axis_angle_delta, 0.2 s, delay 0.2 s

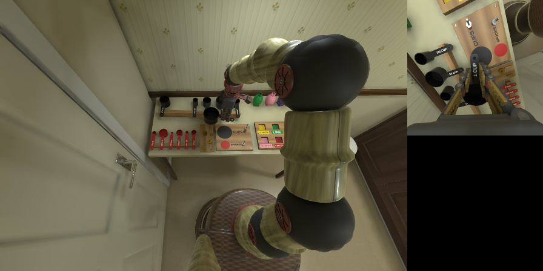R 544 125 139, 0 0 -100, -97 23 0, 21. Camera 41 199 866, 46 4 -89, 10 -100 0

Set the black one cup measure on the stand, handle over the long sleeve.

position: -1.7 -6.5 -0.2; rotation: -0.03 0.02 1.00 17.6; gripper: 1.3
